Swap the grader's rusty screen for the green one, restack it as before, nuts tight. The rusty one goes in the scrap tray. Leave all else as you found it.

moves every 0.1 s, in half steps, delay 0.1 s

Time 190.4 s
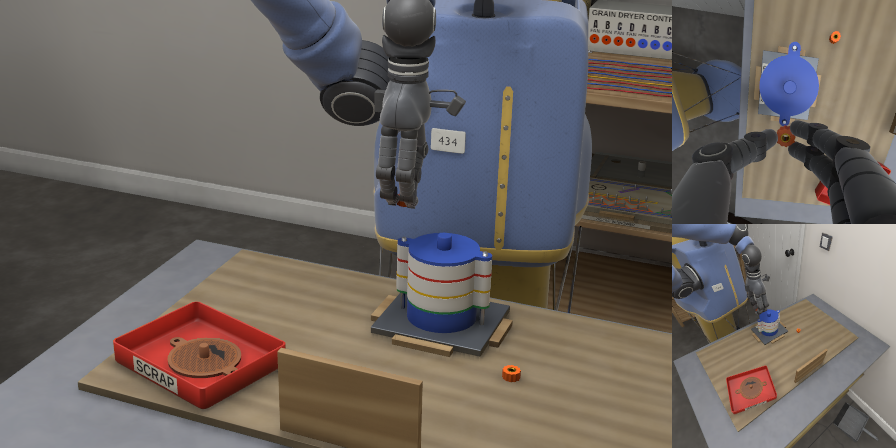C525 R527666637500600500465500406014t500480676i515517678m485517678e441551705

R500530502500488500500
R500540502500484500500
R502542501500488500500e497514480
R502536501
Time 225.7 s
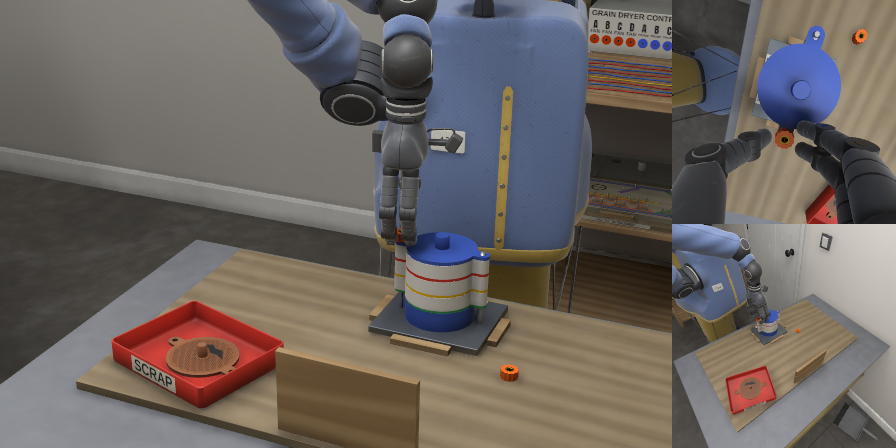C525 R526681638500600500479500402028t500474677i515525678m485525678e442554699

R499498504500502500500t500505500i500496500m500496500
R501498504500506500500t500505500i500496500m500496500
R502498501500510500500t500505500i500496500m500496500
R502498501500514500500t500501500i500496500m500496500
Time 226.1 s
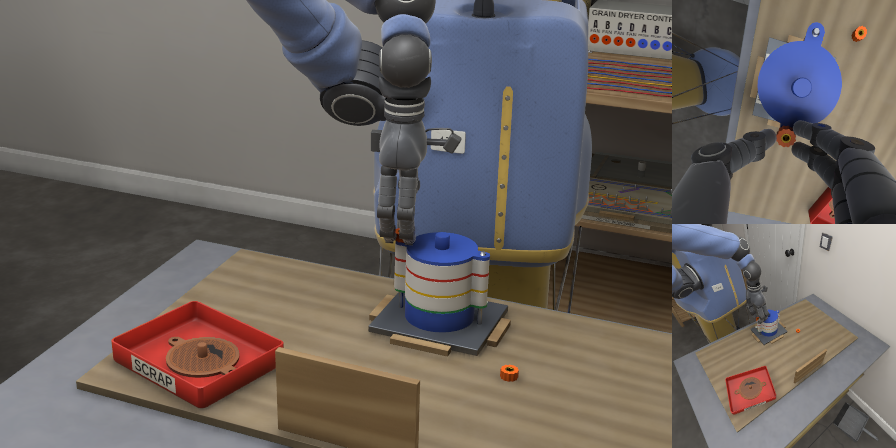C525 R526681638500600500476500403019t500479677i515521678m485521678e441554699

R502498501500530500500t500499499i500501500m500496500
R502498501500552500500i500501500m500496500e497506497
R504498501500572500500t500503499i500499500m500500499
R504498501498586500500t500509498i500494499m500497499
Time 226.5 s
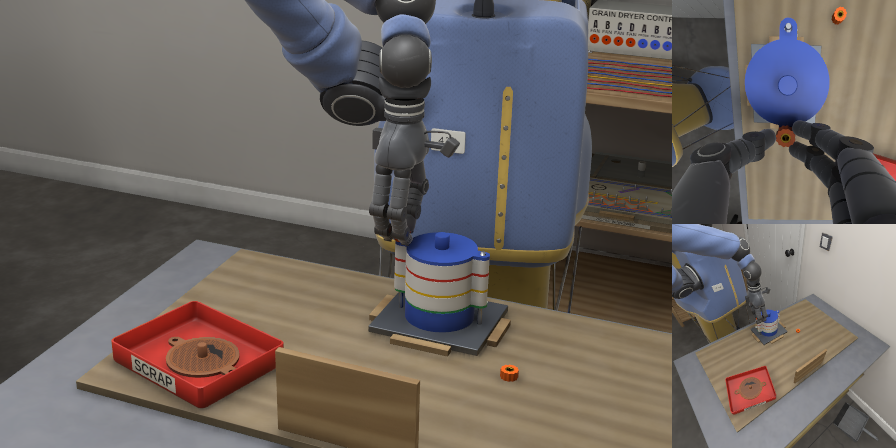C525 R526681638500600500448500415019t500478676i515520678m485517678e441555698

R504498499498592500500t500514496i500490497m500492497e491512490
R502498500500594500500t500515494i500489496m500489496
R503496497500596500500t500515494m500491497e489512490
R503498497500596500500t500515494i500487495
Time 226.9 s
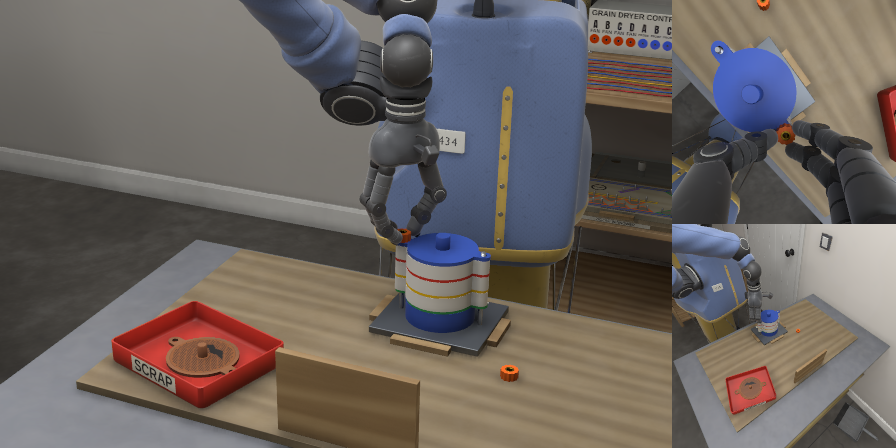C525 R526682638500600501405500468013t500481676i515520678m485512676e439557696

R501498498498596500500e488512493
R499498496498596500500
R499498496498594500500e490512492
R500498498500596500500
